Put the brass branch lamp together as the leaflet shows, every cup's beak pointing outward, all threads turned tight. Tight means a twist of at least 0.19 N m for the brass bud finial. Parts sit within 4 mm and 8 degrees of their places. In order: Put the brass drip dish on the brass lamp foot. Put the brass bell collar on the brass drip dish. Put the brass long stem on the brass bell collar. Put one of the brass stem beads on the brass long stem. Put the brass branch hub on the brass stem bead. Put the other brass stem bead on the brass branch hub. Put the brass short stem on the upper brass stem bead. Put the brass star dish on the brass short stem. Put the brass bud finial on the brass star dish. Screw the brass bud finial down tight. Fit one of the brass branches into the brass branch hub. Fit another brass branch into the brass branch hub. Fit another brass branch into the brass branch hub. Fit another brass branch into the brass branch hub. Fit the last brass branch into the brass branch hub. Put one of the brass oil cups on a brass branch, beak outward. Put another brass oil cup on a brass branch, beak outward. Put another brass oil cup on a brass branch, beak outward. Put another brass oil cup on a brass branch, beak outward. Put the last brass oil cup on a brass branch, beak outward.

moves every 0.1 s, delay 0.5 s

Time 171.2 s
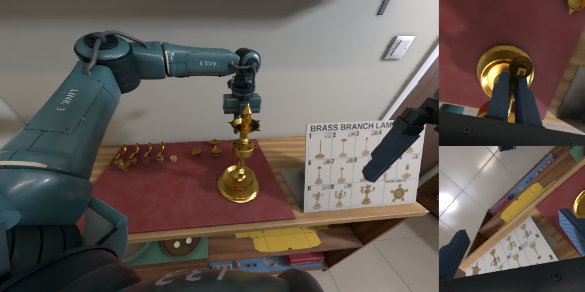C537 R564538278501600500410500543110e614496224 L516569362500600503600500508009e447511330 E526537

hold
L500500500
hold
hold
hold
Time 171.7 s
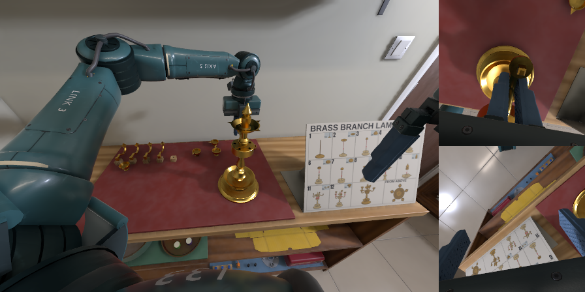C537 R564538278501600500410500543110e614496224 L516570362500600503600500508009e447511330 E526537

hold
hold
L500491500
L500482500
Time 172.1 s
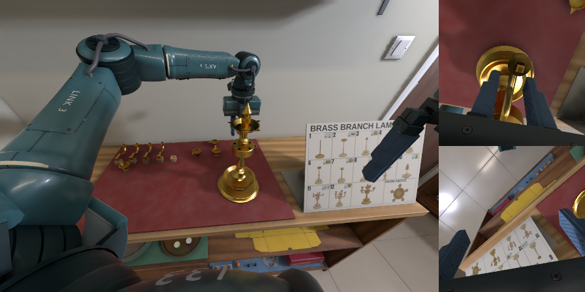C537 R564538278501600500410500543110e614496224 L516570362500600503600500508030e447511330 E526537

L500475499
L497472500500500500503
L490472505
L481477510
L470488515
L461501519
